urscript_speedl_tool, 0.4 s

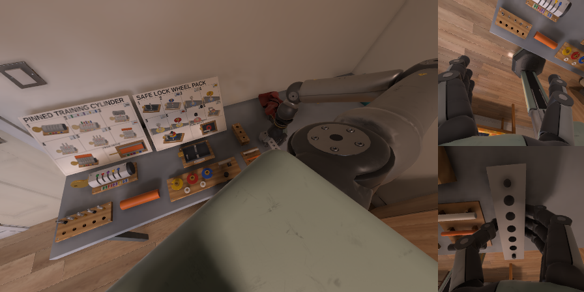R 279 643 453, 0 100 0, 93 0 37, 34, tips 0 -26 144, 23 26 146, 0 26 146, -23 26 146. L -506 257 17, 0 100 0, 75 0 66, 126, tips 0 76 145, 23 -74 147, 0 -74 147, -23 -74 147. Base. Head -41 56. Camera 688, 0 83 56, 100 0 0

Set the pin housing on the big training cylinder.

speedl(in_tool([-0.002, 0.001, -0.130, 0.00, 0.00, 0.00]), a=5) # right
rq_move(217) # right
set_thumb([0.000, 0.000, 0.000]) # right
set_index([0.000, 0.000, 0.000]) # right
set_middle([0.000, 0.000, 0.000]) # right
set_ring([0.000, 0.000, 0.000]) # right
speedl(in_tool([0.000, 0.000, 0.000, 0.00, 0.00, 0.00]), a=5) # left
rq_move(0) # left
set_thumb([0.000, 0.000, 0.000]) # left
set_index([0.000, 0.000, 0.000]) # left
set_middle([0.000, 0.000, 0.000]) # left
set_ring([0.000, 0.000, 0.000]) # left
set_base([0.000, 0.000, 0.000])
set_head([0.00, 0.00])
